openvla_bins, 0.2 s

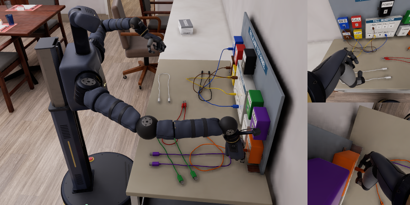R 397 208 1231, 52 7 85, -4 100 -6, 4, tips 13 34 105, 18 62 109, 6 45 63, -10 43 56, -22 42 51. L 21 -292 1678, 12 99 9, -98 13 -14, 14, tips 17 -26 107, 18 -68 108, 6 -44 74, -10 -40 66, -21 -39 59. Base. Camera 941, -4 -82 -57

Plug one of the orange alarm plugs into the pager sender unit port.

128 128 128 128 128 128 18 129 127 128 128 128 128 128 128 130 128 128 130 128 128 130 128 128 128 128 128 128 39 128 128 128 128 128 128 128 128 128 128 128 128 128 128 128 128 128 128
